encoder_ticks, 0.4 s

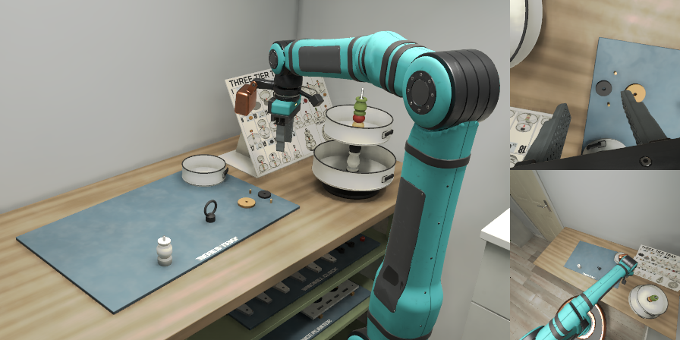R joints -24 -8 111 0 76 -46, 528 209 924, 0 -1 -100, -94 34 0, 57. Camera -835 310 1497, 90 -2 -43, 0 -100 4
1772,1963,3314,2043,2916,1526,57

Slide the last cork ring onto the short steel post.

1671,1989,3395,2050,2806,1579,58
